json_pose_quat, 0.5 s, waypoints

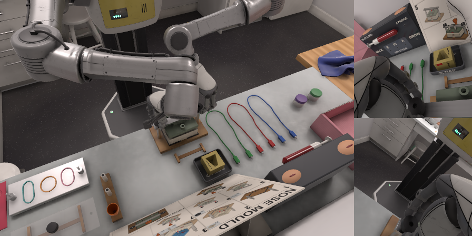R 591 -71 116, -2 -2 -100, -100 -4 2, 24, tips 15 29 134, 26 68 136, 7 70 136, -11 43 71. L 591 79 117, 0 -1 -100, -88 -47 0, 25, tips 15 -28 134, 26 -69 136, 7 -69 136, -11 -43 71. Base. Camera 1002 -201 716, -53 26 -81, 42 91 1
{"right": {"position": [0.591, -0.071, 0.116], "rotation": [0.014, 0.720, -0.694, 0.000], "gripper": 0.024, "thumb": [0.015, 0.029, 0.134], "index": [0.026, 0.068, 0.136], "middle": [0.007, 0.070, 0.136], "ring": [-0.011, 0.043, 0.071]}, "left": {"position": [0.591, 0.079, 0.117], "rotation": [0.003, 0.858, -0.513, 0.002], "gripper": 0.025, "thumb": [0.015, -0.028, 0.134], "index": [0.026, -0.069, 0.136], "middle": [0.007, -0.069, 0.136], "ring": [-0.011, -0.043, 0.071]}, "base": [0.000, 0.000, 0.000]}

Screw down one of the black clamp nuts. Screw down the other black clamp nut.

{"right": {"position": [0.592, -0.071, 0.116], "rotation": [0.014, 0.437, -0.899, 0.001], "gripper": 0.007, "thumb": [0.016, 0.044, 0.131], "index": [0.025, 0.063, 0.134], "middle": [0.007, 0.063, 0.133], "ring": [-0.011, 0.043, 0.066]}, "left": {"position": [0.591, 0.079, 0.116], "rotation": [0.000, 0.626, -0.780, 0.002], "gripper": 0.006, "thumb": [0.016, -0.044, 0.131], "index": [0.025, -0.061, 0.133], "middle": [0.006, -0.063, 0.133], "ring": [-0.011, -0.044, 0.067]}}
